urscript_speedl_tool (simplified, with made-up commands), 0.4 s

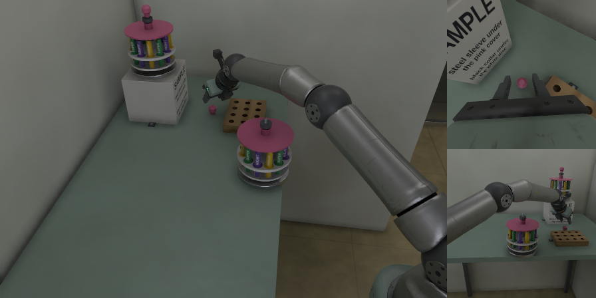R -48 696 1158, -34 77 54, 85 0 53, 46. Base. Camera 767, -1 62 78, 100 2 0

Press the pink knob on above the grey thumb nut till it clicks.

speedl(in_tool([-0.010, -0.001, 0.013, 0.00, 0.00, 0.00]), a=5)
rq_move(149)
set_base([0.000, 0.000, 0.000])
